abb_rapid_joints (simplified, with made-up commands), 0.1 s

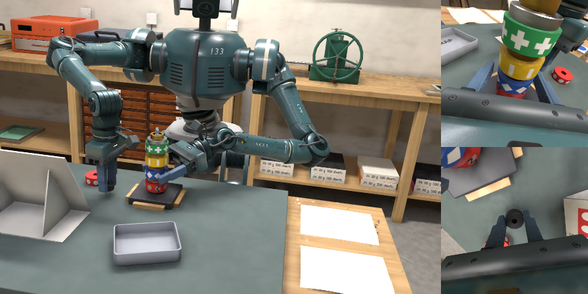R joints 98 23 -109 74 -78 77 -33, 548 -123 55, 0 0 -100, 99 -13 0, 32. L joints 39 33 -57 111 20 -32 -149, 528 -7 92, 69 -68 -26, -70 -71 -1, 72. Torso joints 358. Base. Camera 1483 294 546, -93 -14 -35, -17 98 6
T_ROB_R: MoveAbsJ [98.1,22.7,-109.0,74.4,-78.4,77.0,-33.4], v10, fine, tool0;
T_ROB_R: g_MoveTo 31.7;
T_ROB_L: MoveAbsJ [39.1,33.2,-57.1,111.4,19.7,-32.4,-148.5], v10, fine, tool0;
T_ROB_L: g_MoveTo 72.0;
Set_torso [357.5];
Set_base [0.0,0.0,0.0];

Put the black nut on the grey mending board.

T_ROB_R: MoveAbsJ [96.4,22.4,-109.7,74.0,-79.6,75.4,-32.9], v150, fine, tool0;
T_ROB_R: g_MoveTo 0.0;
T_ROB_L: MoveAbsJ [39.0,33.2,-57.1,111.5,19.6,-32.4,-148.5], v10, fine, tool0;
Set_base [0.0,-0.2,0.0];
